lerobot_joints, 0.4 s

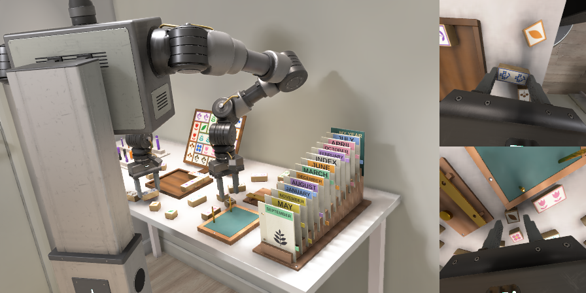R joints 71 39 -125 127 -58 -39 130, 282 -267 856, 0 0 -100, -66 75 0, 44. L joints 72 -1 -124 106 -62 -26 -115, 317 47 839, 0 0 -100, -75 66 0, 62. Torso joints 874. Base. Camera -890 -581 1452, 91 25 -33, 23 -97 -11
{"right_j1.pos": 70.7, "right_j2.pos": 38.8, "right_j3.pos": -125.1, "right_j4.pos": 127.4, "right_j5.pos": -57.7, "right_j6.pos": -39.4, "right_j7.pos": 130.2, "right_grip.pos": 40, "left_j1.pos": 72.3, "left_j2.pos": -0.7, "left_j3.pos": -123.6, "left_j4.pos": 106.4, "left_j5.pos": -62.5, "left_j6.pos": -26.0, "left_j7.pos": -115.0, "left_grip.pos": 56, "t1.pos": 873.6, "forward.pos": 0.0, "left.pos": 0.0, "turn_left.pos": 0.0}

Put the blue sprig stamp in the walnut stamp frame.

{"right_j1.pos": 70.6, "right_j2.pos": 38.8, "right_j3.pos": -125.1, "right_j4.pos": 127.3, "right_j5.pos": -57.6, "right_j6.pos": -39.4, "right_j7.pos": 130.0, "right_grip.pos": 40, "left_j1.pos": 76.2, "left_j2.pos": -3.5, "left_j3.pos": -119.1, "left_j4.pos": 101.0, "left_j5.pos": -64.7, "left_j6.pos": -18.8, "left_j7.pos": -113.4, "left_grip.pos": 49, "t1.pos": 873.6, "forward.pos": 0.0, "left.pos": 0.0, "turn_left.pos": 0.0}
